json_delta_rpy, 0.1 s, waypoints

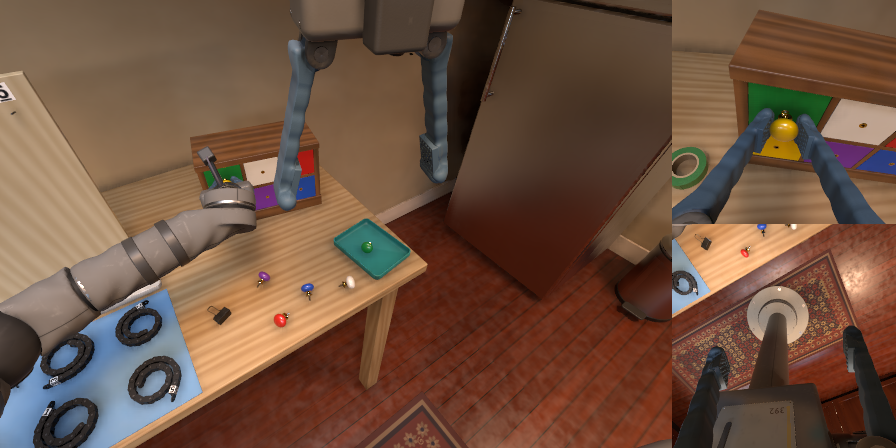R 327 -94 1255, 0 0 -100, 5 -100 0, 124. L 761 98 950, 89 13 -43, 15 -99 1, 23. Camera 100 -18 1430, 70 -16 -70, -22 -98 0

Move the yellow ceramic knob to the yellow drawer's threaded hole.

{"left": {"position": {"x": -6.3, "y": -1.4, "z": 0.0}, "rotation": {"roll": 0.0, "pitch": -0.2, "yaw": 0.0}, "grip": 0.11}}
